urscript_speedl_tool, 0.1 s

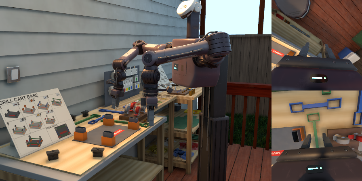R -140 443 1877, -17 98 9, 43 0 90, 40. L 66 369 1253, 0 100 0, 8 0 -100, 52. Base. Camera 564, 0 18 98, 100 0 0

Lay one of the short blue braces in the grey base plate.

speedl(in_tool([0.157, 0.153, 0.073, 0.00, -0.21, -0.01]), a=5) # right
rq_move(161) # right
speedl(in_tool([0.000, 0.000, 0.000, 0.00, 0.00, 0.00]), a=5) # left
rq_move(134) # left
set_base([0.000, 0.000, 0.00])
